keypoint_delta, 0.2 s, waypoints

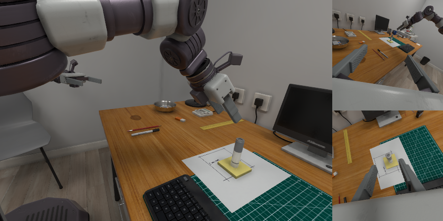R 177 147 391, 64 73 23, 35 -1 -94, 56. L -368 142 757, 92 7 -37, -37 -5 -93, 104. Camera 348, 1 34 94, 100 -4 0

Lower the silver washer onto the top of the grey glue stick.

R491494496498501500498502501 L500500500
